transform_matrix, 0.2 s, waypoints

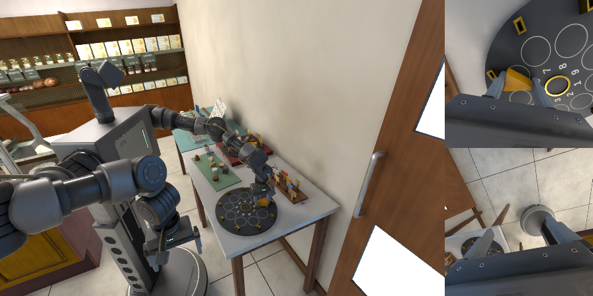R 410 -360 1141, 0 0 -100, -88 -47 0, 110. L 650 106 889, 0 0 -100, -96 -30 0, 52. Base. Camera 628 -663 1667, -17 85 -50, 99 14 -9
right matrix: 0.473 -0.881 0.002 0.410 -0.881 -0.473 0.001 -0.360 0.001 -0.002 -1.000 1.141; gripper: 0.110
left matrix: 0.296 -0.955 0.002 0.650 -0.955 -0.296 0.001 0.106 0.000 -0.002 -1.000 0.889; gripper: 0.052
base: 0.000 0.000 0.000

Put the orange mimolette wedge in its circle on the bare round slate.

right matrix: 0.475 -0.880 0.002 0.410 -0.880 -0.475 0.003 -0.359 -0.002 -0.003 -1.000 1.142
left matrix: 0.302 -0.953 0.000 0.650 -0.953 -0.302 0.008 0.106 -0.008 -0.002 -1.000 0.890; gripper: 0.060
base: -0.001 0.000 0.000
